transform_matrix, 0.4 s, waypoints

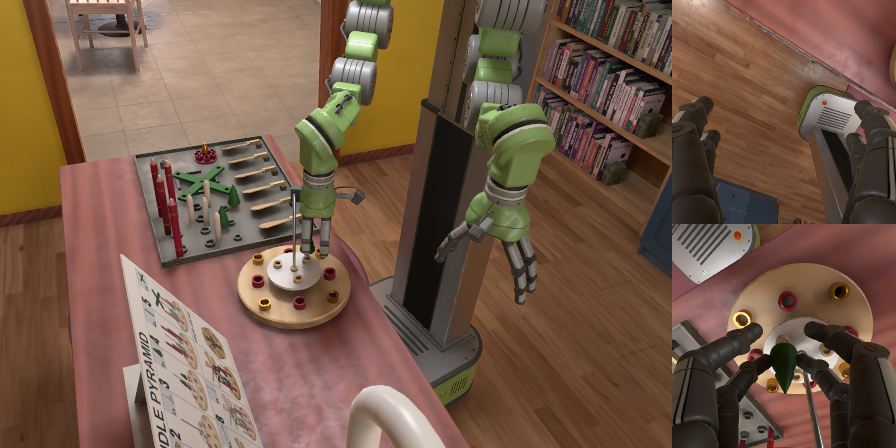R 448 167 112, 0 0 -100, 60 80 0, 38, tips 18 -27 147, 18 27 146, -18 19 150, -18 -20 149. L 332 498 237, 1 0 -100, 27 -96 0, 126, tips 18 74 147, 18 -74 147, -18 -74 147, -18 74 147. Base. Camera 965 945 879, -47 -64 -61, -83 56 4
right matrix: -0.799 0.602 0.001 0.448 0.602 0.799 -0.001 0.167 -0.001 0.000 -1.000 0.112; gripper: 0.038; thumb: 0.018 -0.027 0.147; index: 0.018 0.027 0.146; middle: -0.018 0.019 0.150; ring: -0.018 -0.020 0.149
left matrix: 0.962 0.274 0.006 0.332 0.274 -0.962 0.003 0.498 0.007 -0.001 -1.000 0.237; gripper: 0.126; thumb: 0.018 0.074 0.147; index: 0.018 -0.074 0.147; middle: -0.018 -0.074 0.147; ring: -0.018 0.074 0.147
base: 0.000 0.000 0.000

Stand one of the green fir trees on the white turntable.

right matrix: -0.799 0.601 0.006 0.448 0.601 0.799 0.011 0.165 0.002 0.012 -1.000 0.107; index: 0.018 0.028 0.147; middle: -0.018 0.009 0.147; ring: -0.018 -0.010 0.147
